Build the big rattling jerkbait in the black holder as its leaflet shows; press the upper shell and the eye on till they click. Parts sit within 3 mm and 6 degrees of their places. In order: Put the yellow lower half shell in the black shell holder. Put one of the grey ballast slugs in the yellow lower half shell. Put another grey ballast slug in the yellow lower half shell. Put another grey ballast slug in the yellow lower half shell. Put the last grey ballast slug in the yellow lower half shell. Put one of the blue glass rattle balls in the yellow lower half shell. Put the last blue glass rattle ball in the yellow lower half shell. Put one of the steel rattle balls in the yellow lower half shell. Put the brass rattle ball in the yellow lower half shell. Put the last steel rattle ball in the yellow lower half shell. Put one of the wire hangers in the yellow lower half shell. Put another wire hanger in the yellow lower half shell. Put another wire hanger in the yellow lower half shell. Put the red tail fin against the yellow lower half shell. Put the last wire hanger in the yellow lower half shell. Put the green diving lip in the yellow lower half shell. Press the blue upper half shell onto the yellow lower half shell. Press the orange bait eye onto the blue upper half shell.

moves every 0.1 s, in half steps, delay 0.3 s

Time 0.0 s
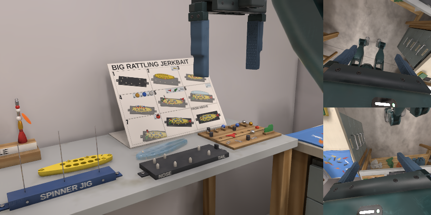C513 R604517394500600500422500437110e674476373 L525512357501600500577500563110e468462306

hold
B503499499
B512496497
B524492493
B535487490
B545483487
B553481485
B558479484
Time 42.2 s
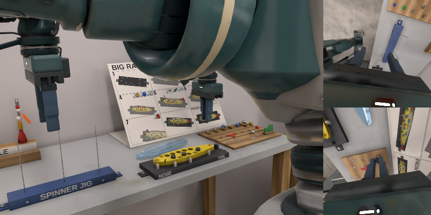C513 R537568487499600499449500586012e608514465 L445537380500600500447500585063e427483306

R460500391
R460502391
R461502394
R464506400
R468510411
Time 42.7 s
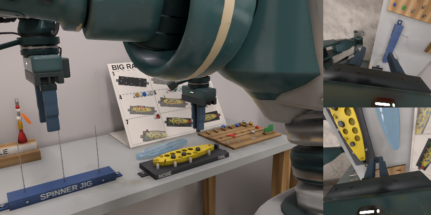C513 R526568459500600499449501586012e601519464 L445537380500600500447500585063e427483306

R477514434
R486516462
R494512482
hold
hold
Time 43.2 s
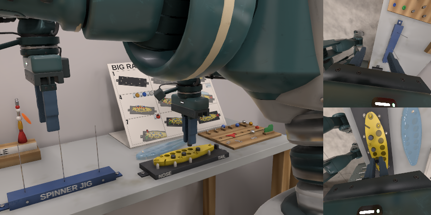C513 R518570437501600499449501586012e588525461 L444537380500600500447500585063e427483306

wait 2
R500508502
R500516502
R500520500
R500518500
R500516500
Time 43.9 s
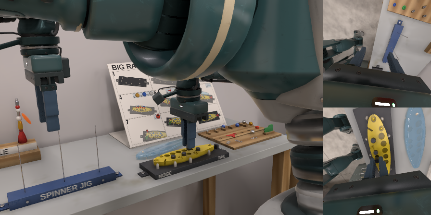C513 R517573436500600499449501586012e587526460 L445537380500600500447500585063e427483306

R500514500
hold
hold
hold
R500500500500500500514
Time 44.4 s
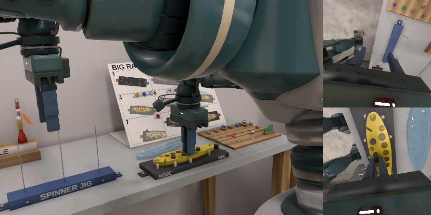C513 R517577436500600499449501586012e587528459 L445537380500600500447500585063e427483306

R500500500500500500504
hold
hold
R500494500
R502484502
R511478517
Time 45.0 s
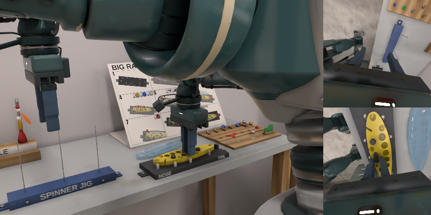C513 R517577436500600499449501586016e588528459 L445537380500600500447500585063e427483306

R527478538
R542484562500500500507
R555492579
R561498589
R564500593
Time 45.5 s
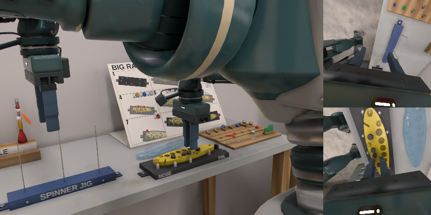C513 R520573440500600499449501586016e591525461 L444537380500600500447500585063e427483306

R564500591
R564500591
R564500593
R564500593
R564500593
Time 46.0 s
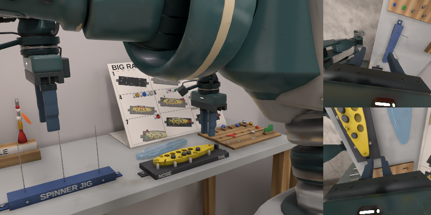C513 R536572462500600499449501586023e610519463 L445537380500600500447500585063e427483306

R564500591
R564500591500500498500
R564502591
R559508586
R555514577
